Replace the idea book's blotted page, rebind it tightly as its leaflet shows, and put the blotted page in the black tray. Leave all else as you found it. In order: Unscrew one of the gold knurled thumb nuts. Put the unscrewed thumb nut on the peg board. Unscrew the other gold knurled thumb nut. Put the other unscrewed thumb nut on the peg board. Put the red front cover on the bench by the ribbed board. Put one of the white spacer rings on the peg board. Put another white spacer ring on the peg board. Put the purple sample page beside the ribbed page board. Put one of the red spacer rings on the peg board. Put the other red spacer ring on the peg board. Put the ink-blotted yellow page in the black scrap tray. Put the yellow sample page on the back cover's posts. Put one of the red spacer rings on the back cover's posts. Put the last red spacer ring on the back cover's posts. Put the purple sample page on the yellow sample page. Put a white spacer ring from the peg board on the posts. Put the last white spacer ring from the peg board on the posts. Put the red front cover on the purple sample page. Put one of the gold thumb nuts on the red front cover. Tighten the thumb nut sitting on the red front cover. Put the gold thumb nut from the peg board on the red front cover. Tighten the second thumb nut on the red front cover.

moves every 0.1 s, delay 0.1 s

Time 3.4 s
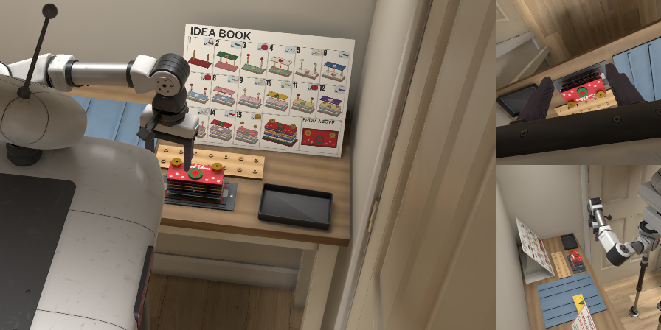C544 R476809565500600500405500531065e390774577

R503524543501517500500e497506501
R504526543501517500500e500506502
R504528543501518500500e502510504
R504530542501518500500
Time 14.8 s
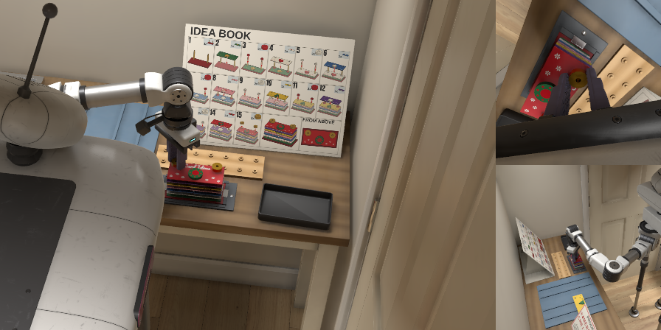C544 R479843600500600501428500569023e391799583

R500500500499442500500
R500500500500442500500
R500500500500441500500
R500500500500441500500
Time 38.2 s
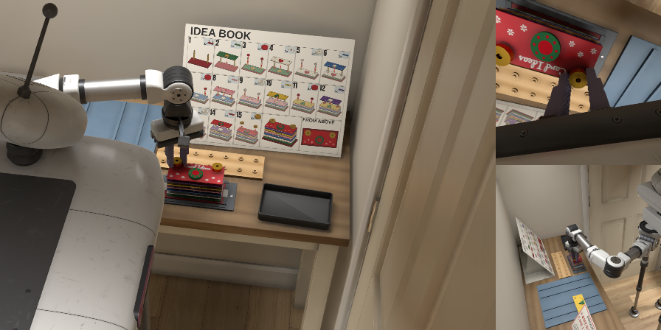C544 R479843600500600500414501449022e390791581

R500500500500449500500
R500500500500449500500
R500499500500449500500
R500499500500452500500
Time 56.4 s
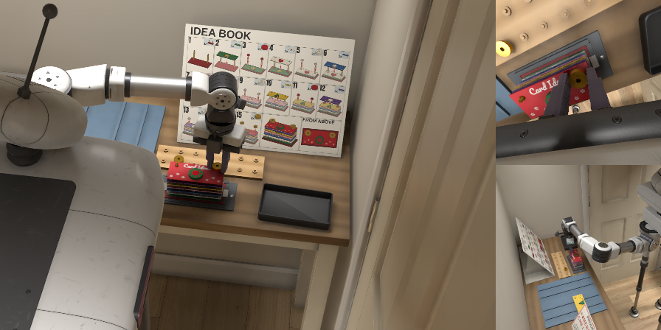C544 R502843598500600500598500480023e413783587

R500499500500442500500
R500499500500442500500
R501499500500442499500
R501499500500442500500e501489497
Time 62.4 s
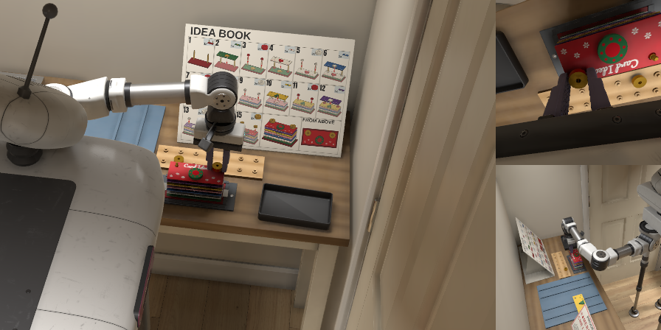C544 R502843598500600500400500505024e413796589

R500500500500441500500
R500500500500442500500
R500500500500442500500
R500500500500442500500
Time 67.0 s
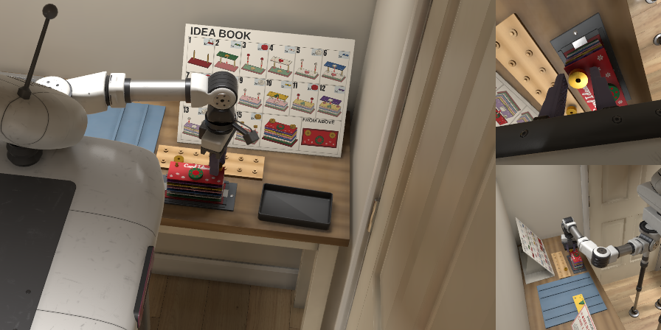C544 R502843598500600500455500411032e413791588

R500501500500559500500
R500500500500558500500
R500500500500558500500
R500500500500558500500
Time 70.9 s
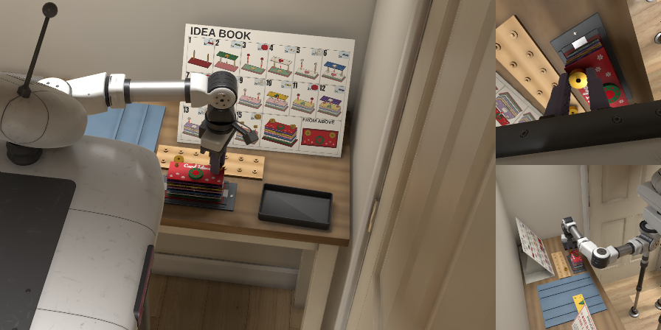C544 R502843598500600500473500404022e413791588

R500500500500442500500
R500500500500442500500
R500500500500441500500
R500500500500442500500
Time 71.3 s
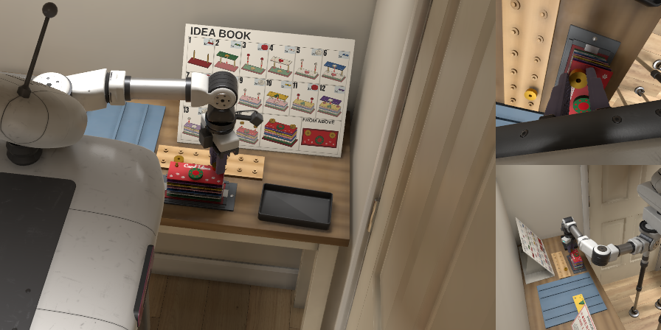C544 R502843598500600500552500414022e413787588

R500500500500442499500e499493498
R500500500500442499500
R500500500500441500500
R500499500500441500500
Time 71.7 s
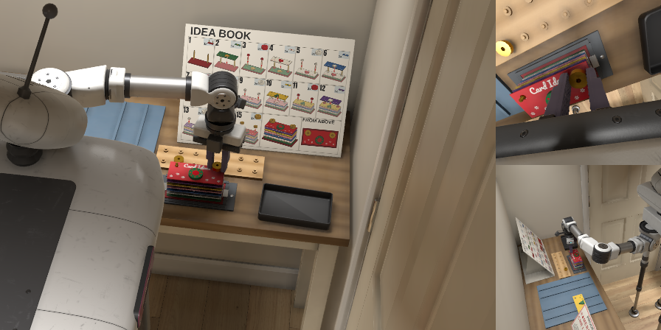C544 R502843598500600500598500480022e413784587

R500499500500442499500
R500499500500442499500
R500499500500442500500e501489497
R501500500500442500500
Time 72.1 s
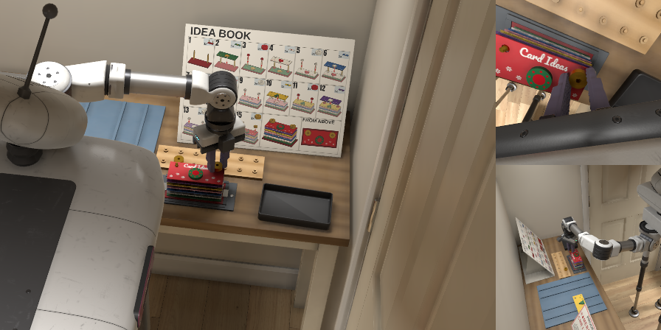C544 R502843598500600500581500558022e413778585

R501500500500445500510
R501499500500464500500
hold
R500499500500498499500
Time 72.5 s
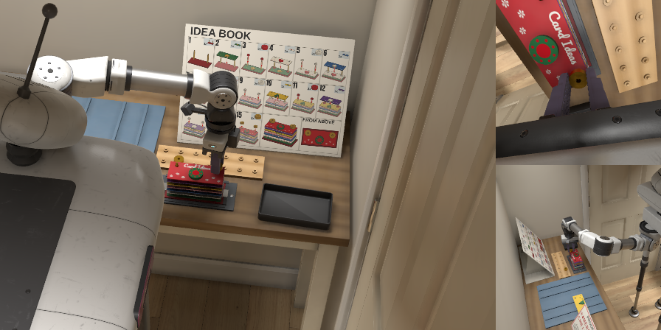C544 R502843598500600500524500597022e414774584

hold
R499501500500500500500
hold
hold
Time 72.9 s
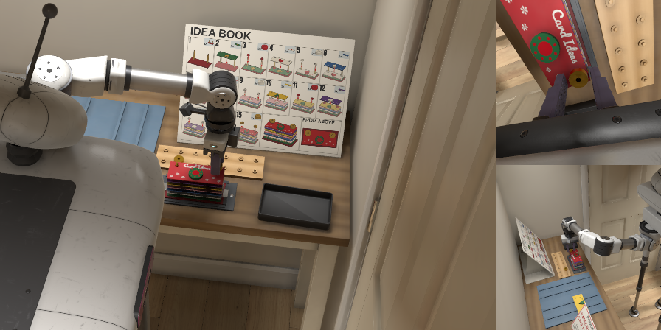C544 R502843598500600500522500598032e414774584

hold
R500500500500523500500
R500500500500546500500
R500500500500557500500
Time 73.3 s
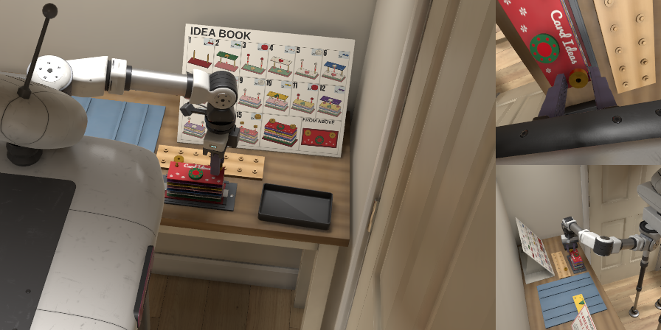C544 R502843598500600500532500595032e414774584

R500500500500558500500
R500500500500558500500
R500500500500558500500
R500500500500558500500e499516504
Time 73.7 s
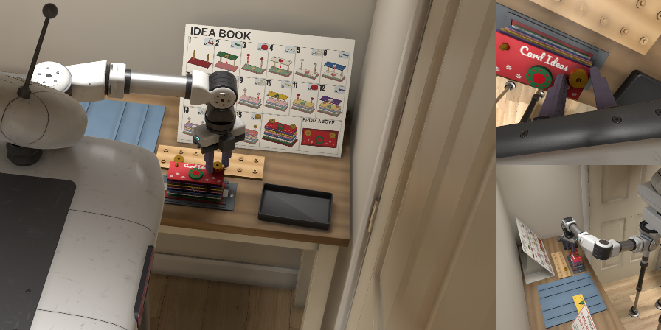C544 R502843598500600500591500542032e413779586

R500500500501559500500
R500500500500559500500
R500500500500558500500
R500500500500558500500
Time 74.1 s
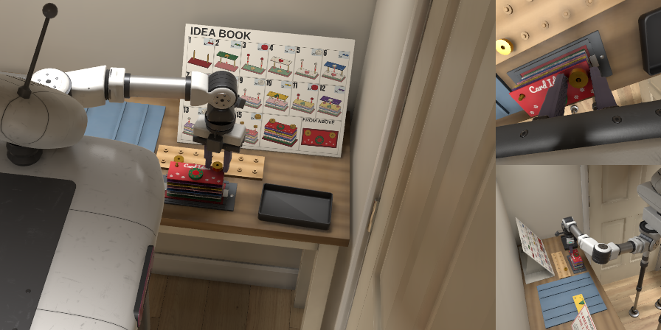C544 R502843598500600500592500461032e413785587

R500501500500558500500
R500501500500558500500
R500500500500558500500
R500500499500559500500
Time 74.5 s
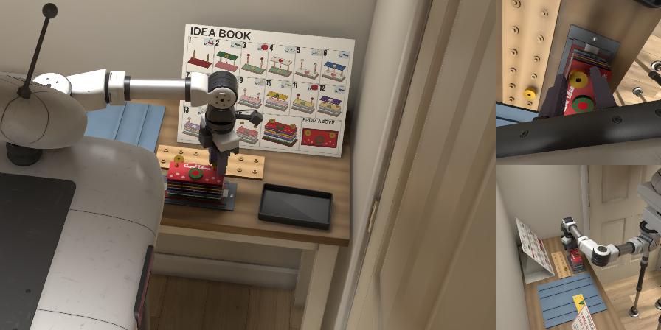C544 R502843598500600500535500406032e413789588

R500500500500559500500
R500500500500558500500
R500500500500558500500
R500500500500558500500
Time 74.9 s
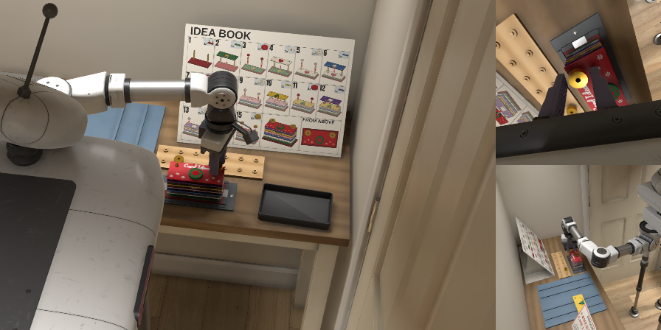C544 R502843598500600500455500411032e413791588

R500500500500558500500
R500500500500558500500e500509501
R500500500500558500500
R500501500500558500500
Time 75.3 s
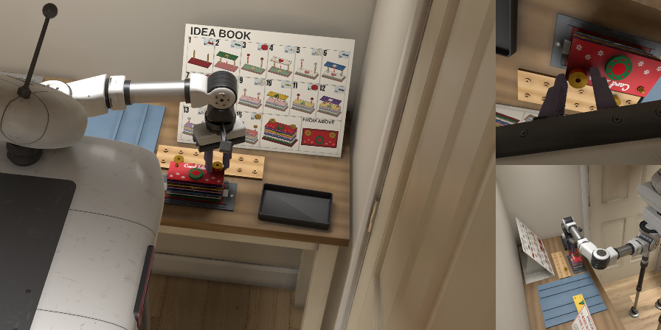C544 R502843598500600500404500472032e413794589

R500500500500558500500
R500500500500559500500
R500500500500559500500
R500500500500558500500
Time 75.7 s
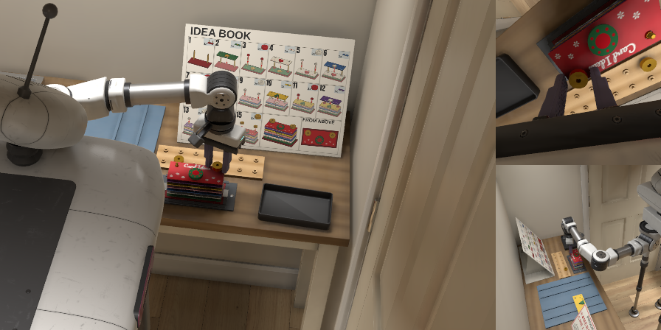C544 R502843598500600500414500551032e413797589

R500500500500554500500
R500500500500536500500
hold
hold
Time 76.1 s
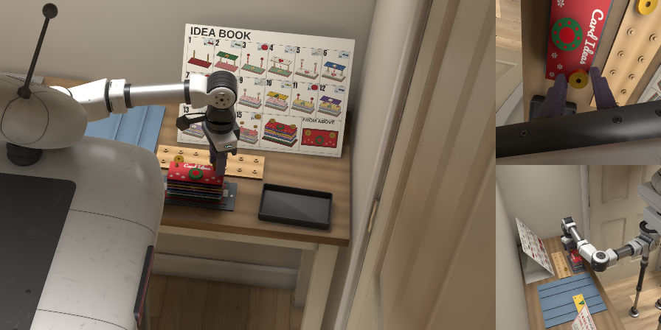C544 R502843598500600500468501595032e414798589

R500500500500500500477
hold
hold
hold
hold
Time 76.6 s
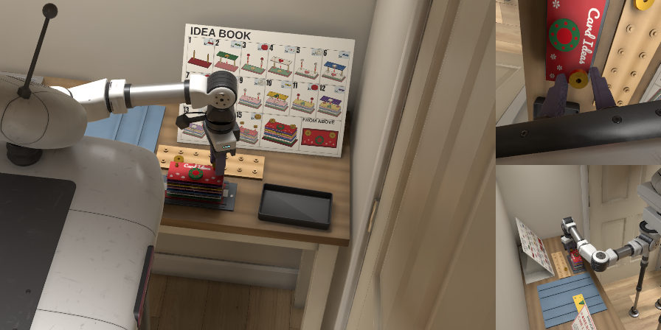C544 R502843598500600500471500596024e414798589

hold
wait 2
R500500500500480500500e499502500
R500500500500460500500
R500500500500449500500
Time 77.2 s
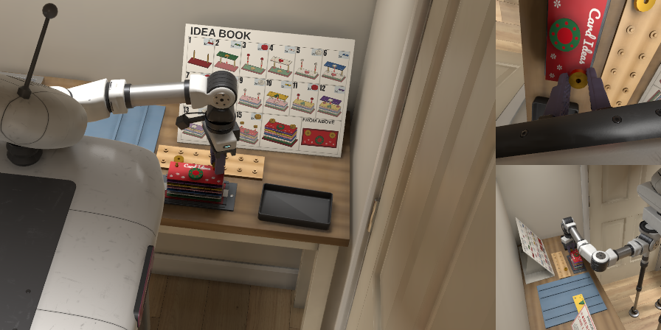C544 R502843598500600500462500593024e414798589

R500500500500449500500
R500500500500449500500
R500500500500449500500
R500500500500449501500e501498500
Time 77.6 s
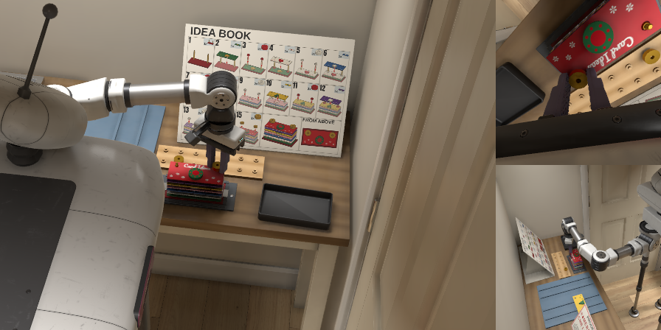C544 R502843598501600500411501545024e413796589

R500500500500449501500
R500500500500449500500
R500500500500449500500
R500500500500449500500
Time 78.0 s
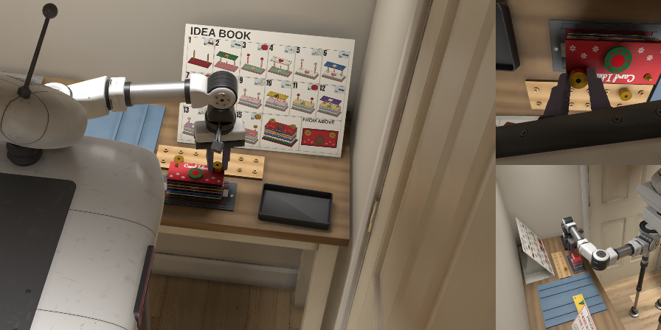C544 R502843598500600500403500475024e413795589

R500500500500449500500
R500500500500449500500
R500500500500449500500
R500500500500449500500
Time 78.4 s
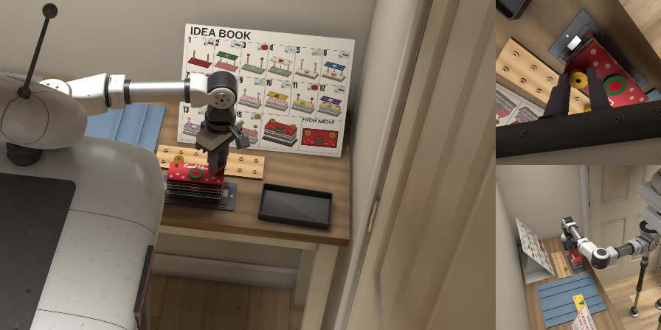C544 R502843598500600500444500417024e413792588

R500499500500452500500
R500498500500469500500
R500498500500487500500
R500498500
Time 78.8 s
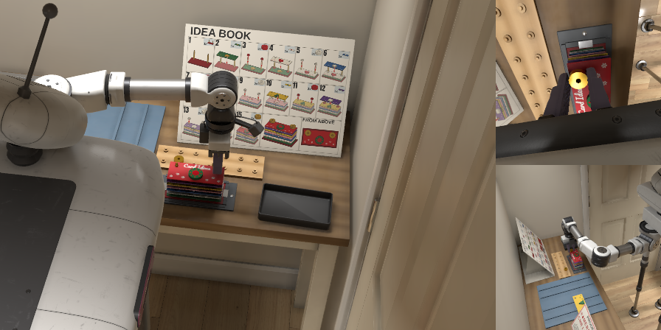C544 R502842598500600500502500400024e413789588

hold
hold
hold
R500498500
R500495501
